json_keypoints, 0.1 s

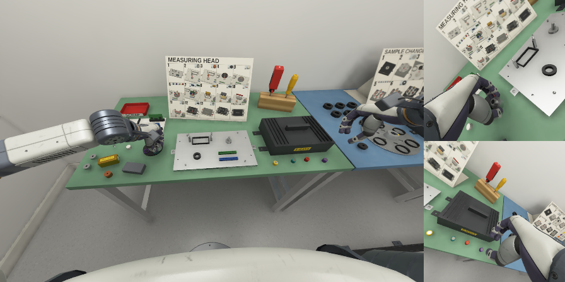R 395 -455 191, 0 0 -100, 98 -21 0, 26, tips 15 26 124, 23 67 125, 6 67 125, -10 40 66, -21 39 60. L 501 184 69, 0 0 -100, -96 28 0, 23, tips 15 -27 124, 24 -64 125, 6 -65 125, -10 -42 56, -22 -42 51. Base. Head -5 49. Camera 128 -6 510, 65 -5 -76, -8 -100 0
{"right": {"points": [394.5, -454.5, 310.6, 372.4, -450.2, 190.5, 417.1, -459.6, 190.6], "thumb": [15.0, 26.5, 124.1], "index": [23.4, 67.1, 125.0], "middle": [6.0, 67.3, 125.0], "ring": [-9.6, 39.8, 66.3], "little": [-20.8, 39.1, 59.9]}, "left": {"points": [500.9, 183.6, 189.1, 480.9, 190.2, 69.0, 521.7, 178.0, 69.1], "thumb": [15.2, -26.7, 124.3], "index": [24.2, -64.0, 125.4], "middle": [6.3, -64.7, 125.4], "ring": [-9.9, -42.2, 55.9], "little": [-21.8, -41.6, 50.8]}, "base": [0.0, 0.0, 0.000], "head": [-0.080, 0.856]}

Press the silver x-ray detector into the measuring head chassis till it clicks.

{"right": {"points": [394.4, -454.7, 310.5, 372.4, -450.3, 190.4, 417.0, -459.7, 190.5], "thumb": [15.1, 26.4, 124.1], "index": [23.9, 66.6, 125.5], "middle": [6.0, 66.9, 125.5], "ring": [-9.7, 39.7, 66.2], "little": [-20.6, 39.1, 60.1]}, "left": {"points": [490.9, 132.4, 190.1, 478.3, 136.8, 70.0, 504.2, 126.6, 70.2], "thumb": [16.3, -41.1, 121.1], "index": [22.9, -56.4, 123.3], "middle": [6.0, -56.9, 122.4], "ring": [-10.4, -41.7, 56.4], "little": [-21.1, -40.7, 51.5]}}
